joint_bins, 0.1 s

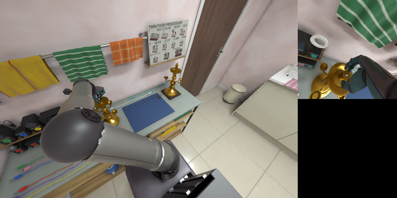R joints -64 37 -58 91 13 37 32, 596 172 1138, 0 -1 -100, 94 -33 0, 34, tips 15 22 124, 23 72 125, 6 71 125, -10 41 66, -22 39 59. Torso joints 770. Base. Camera 10 115 1655, 58 -35 -74, -52 -86 0

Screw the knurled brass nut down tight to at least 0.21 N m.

128 128 128 128 128 128 128 87 128 129 128 128 126 128 128 126 128 128 128 128 128 128 128 128 128 128 128
